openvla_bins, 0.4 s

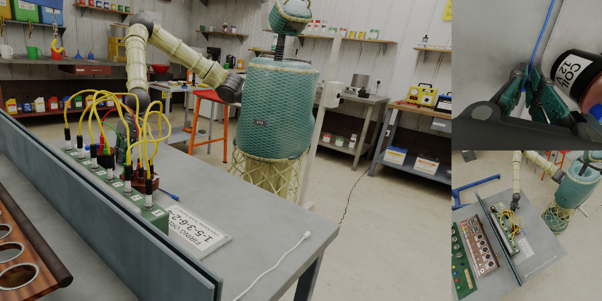R -403 28 1104, -32 94 8, -58 -13 -80, 9. Base. Camera 467, 11 -93 -34

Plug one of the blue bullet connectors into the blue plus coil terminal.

132 114 161 124 156 138 53 128 128 128
